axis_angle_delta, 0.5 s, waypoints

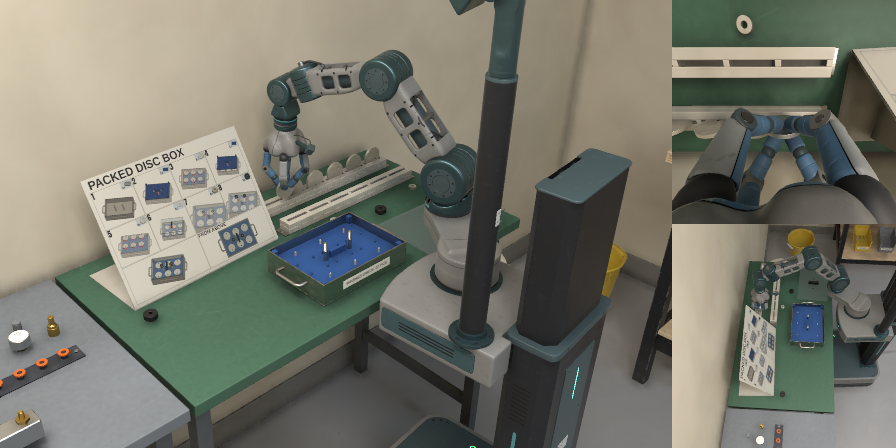R 645 -26 90, 6 -1 -100, 77 64 4, 10, tips 0 -14 156, 14 0 157, 0 14 157, -14 0 156. Base. Camera -650 1221 1022, 57 -64 -51, -74 -67 0

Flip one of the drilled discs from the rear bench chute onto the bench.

position: -12.9 -14.8 0.2; rotation: -0.07 -1.00 0.02 16.1; gripper: 0.0; thumb: 0.0 0.9 -0.4; index: -1.7 0.0 -1.0; middle: 0.0 -1.6 -0.9; ring: 1.6 0.0 -0.9
base: 0.0 0.0 0.0
